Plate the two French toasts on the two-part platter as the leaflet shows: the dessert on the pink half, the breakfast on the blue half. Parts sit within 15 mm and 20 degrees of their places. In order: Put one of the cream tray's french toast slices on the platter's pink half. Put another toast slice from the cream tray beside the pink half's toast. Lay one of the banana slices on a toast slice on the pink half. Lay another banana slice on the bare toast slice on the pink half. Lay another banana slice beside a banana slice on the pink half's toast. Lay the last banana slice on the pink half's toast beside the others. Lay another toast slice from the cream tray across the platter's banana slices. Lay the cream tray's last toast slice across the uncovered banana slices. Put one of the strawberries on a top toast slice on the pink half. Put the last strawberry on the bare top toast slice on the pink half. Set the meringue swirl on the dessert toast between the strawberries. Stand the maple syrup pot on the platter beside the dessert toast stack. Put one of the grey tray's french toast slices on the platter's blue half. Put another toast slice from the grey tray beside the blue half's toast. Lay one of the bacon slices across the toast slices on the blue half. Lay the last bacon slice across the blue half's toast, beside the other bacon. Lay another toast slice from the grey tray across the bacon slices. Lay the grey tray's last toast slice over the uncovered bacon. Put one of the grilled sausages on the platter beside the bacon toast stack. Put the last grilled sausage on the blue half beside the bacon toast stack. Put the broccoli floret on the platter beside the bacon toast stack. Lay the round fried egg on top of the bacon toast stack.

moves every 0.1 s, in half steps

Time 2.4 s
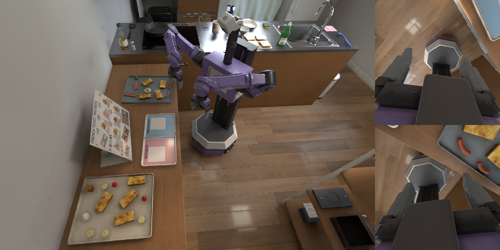C553 R480715508500600500431500572094e469661591 L520700426500600500431500572094e603645437

hold
L506496503500496500500
L513490506500488500500
L526482513500478500500
L539474519500468500500
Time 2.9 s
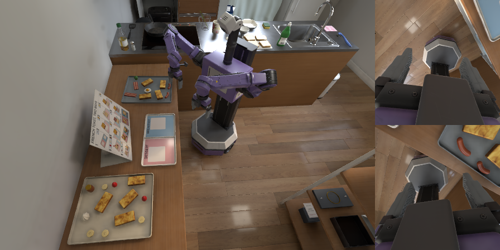C553 R480716508500600500431500572094e469661591 L522699427500600500427500568094e605644438

L548468523500462500500e549482521
L554466526500458500500e555488515
L554464526500456500500e555496508
L554464526502456499500e554500506
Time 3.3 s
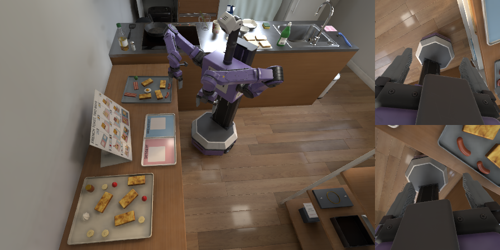C553 R480715508500600500431500572094e469661591 L530694431499600500414500550094e614641441

L554464526502456499500e551502505
L554464526502456499500e551502505
L554464526500456500500e550504506
L554464526499456498500e549506504
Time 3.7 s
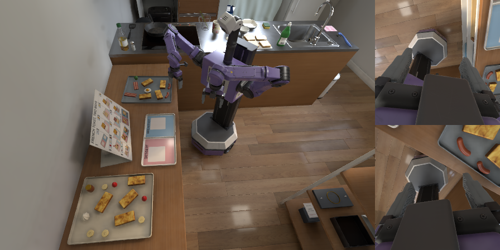C553 R480715508500600500431500572094e469661591 L539688435499600500404499527094e623642442

L552464523499458498500e544512500
L547468522501462497500e538516490
L540472518502468499500e531518487
L531480514502474499500e523516487
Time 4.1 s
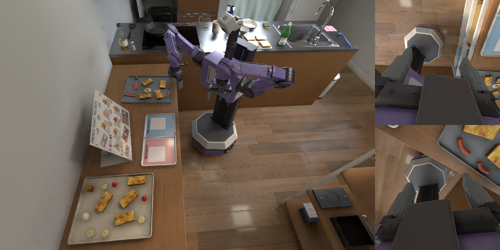C553 R480715508500600500431500572094e469661591 L547683439500600500400500505094e629644441

L519486510500484500500e513512490
hold
L504496502
hold
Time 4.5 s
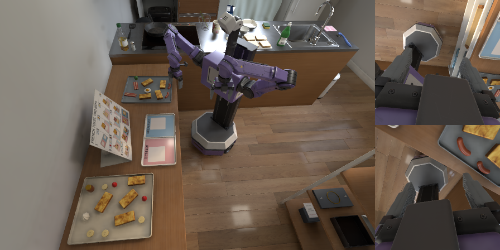C553 R480715508500600500431500572094e469661591 L549681440500600500400500498094e631645440

hold
hold
B500500503
B500500512
B500500525
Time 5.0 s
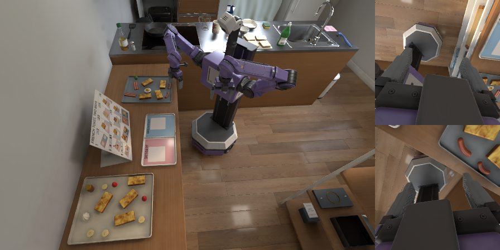C553 R480716506500600500430500571094e468661589 L550681440500600500400500497094e632645440

L502502499500498500500 B500500537
L503502498 B500500547
R503500498 B500500556
R502500499 B500500564
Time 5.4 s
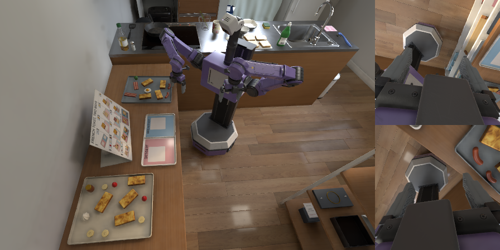C553 R486716493500600500421500561094e463661574 L564681436500600500401500483094e645645448

B500500571
B500500575
R502498499 L503498501 B500500577
L503498501 B500500578
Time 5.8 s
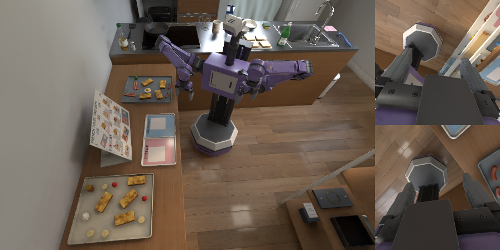C553 R499716473500600500409500542094e458661547 L587681435500600500408500462094e664645465

B500500576
R500500500 B500500572
L500500500 B500500567
B500500560
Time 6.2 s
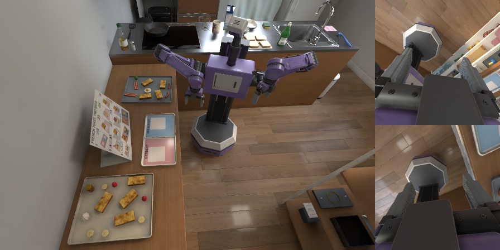C553 R515715456500600500402500522094e459660519 L610681439500600500418500442094e678645484

B500500551
B500500540
R498500501 L497500499 B500500529
B500500518
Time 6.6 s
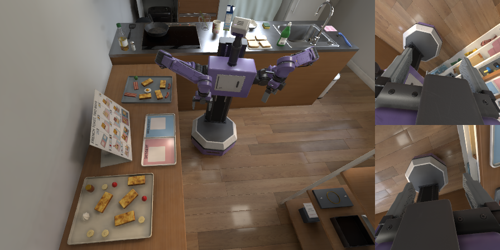C553 R526715449500600500400500509094e463660504 L623681443500600500426500432094e684645497

hold
R497500502 L497500499
hold
hold
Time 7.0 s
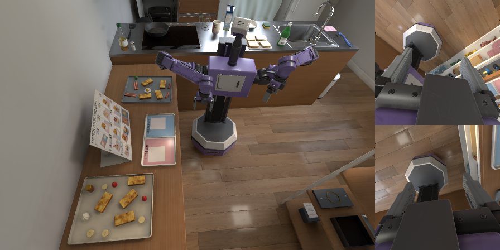C553 R527715448500600500400500508094e463661503 L624681443500600500427500431094e685645498

hold
hold
hold
B504500500
B511500500
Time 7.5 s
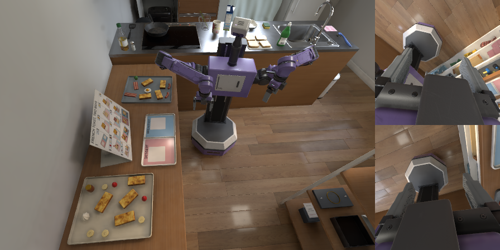C553 R527715448500600500400500508094e463661502 L624681443500600499427500431094e684645498

B519500500
B525500500
B531500501
B538500501
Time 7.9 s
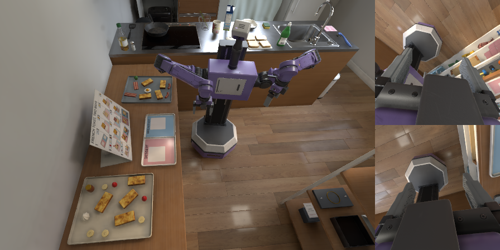C553 R526715437500600500400500508094e462661492 L623681433500600499427500431094e684645487

B544500500
B549500500
B554500500
B558500500
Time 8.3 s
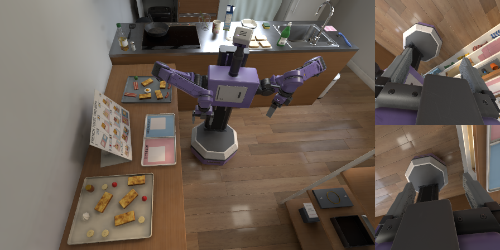C553 R524715417500600500400500508094e461661471 L621681412500600499427500431094e682645467

B562500500
B566500500
B569500500
B571500500
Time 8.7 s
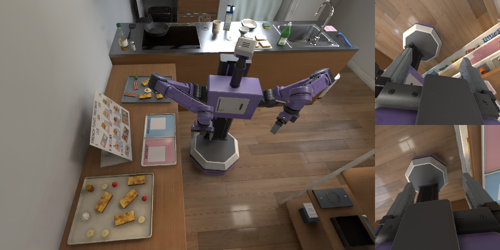C553 R522715388500600500400500508094e458661443 L619681384500600499427500431094e680645439

B572500501
B573500501
B573500500
B572500500
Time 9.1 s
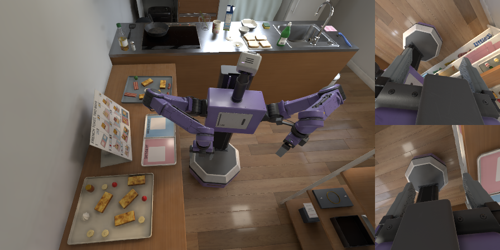C553 R520715357500600500400500507094e456661411 L617681352500600500427500431094e678645407

B571500500
B570500500
B567500500
B563500500
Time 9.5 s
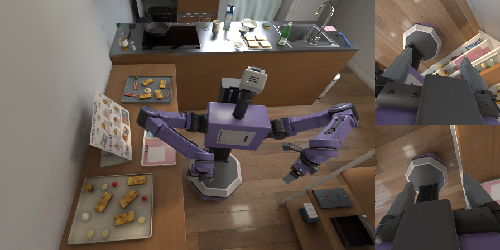C553 R518716327500600500400500507094e454661381 L615681322500600500427500431094e675645377

B560500500
B556500500
B550500501
B545500501
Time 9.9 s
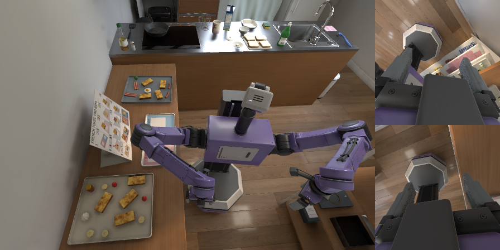C553 R516716302500600500400500507094e452661357 L613681298500600500427500431094e673645353

B540500500
B533500500
B527500500
B520500500
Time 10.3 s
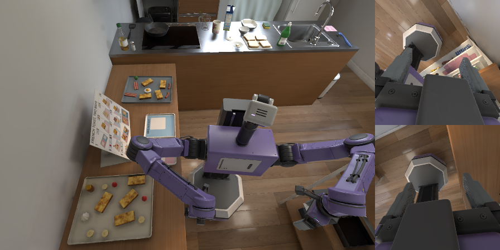C553 R515716287500600500400500507094e451661342 L612681283500600500427500431094e672645338

B513500500
B506500500
B502500498
B500500494
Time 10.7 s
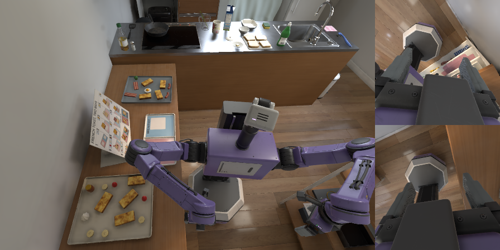C553 R514716284500600500400500507094e451661338 L611681279500600500427500431094e672645334

B500500489
B500500483
B500500477
R498500501 B500500472
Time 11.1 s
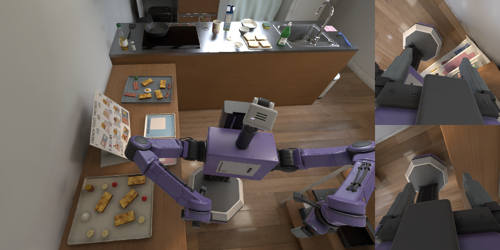C553 R510716286500600500401500512094e449661344 L607681277500600500424500435094e670645329

B500500467
B500500463
L497500499 B500500458
B500500453
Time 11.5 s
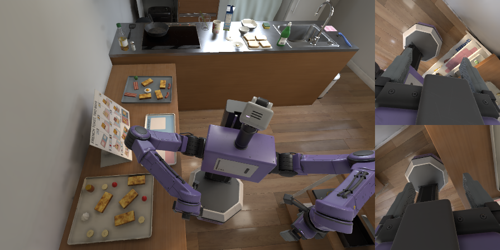C553 R501715294500600500403500523094e446661357 L596681274500600500417500443094e664645319

B500500448
B500500444
B500500441
B500500437
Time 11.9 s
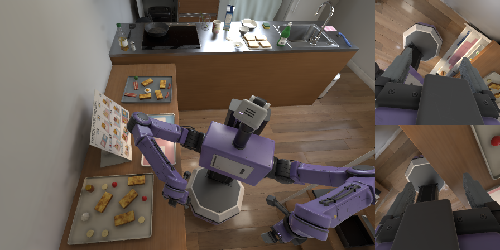C553 R488716306500600500408500539094e445661378 L579681271500600500409500458094e654645304

B500500433
R499500503 B500500429
B500500426
B500500424
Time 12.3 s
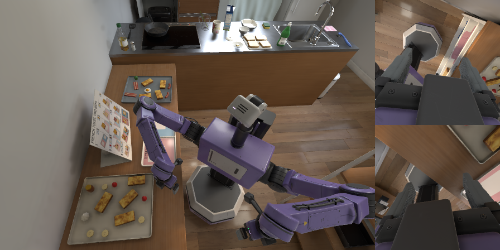C553 R476716325500600500418500557094e449661404 L557681271500600500402500478094e637645287

B499500422
B499500419
B500500417
B501500416
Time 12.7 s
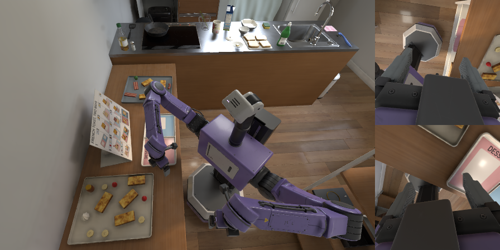C553 R467715349500600500434500575094e459661433 L532681277500600500400500502094e614645274

B500500415
B500500413
L501498502 B500500413
B500500413
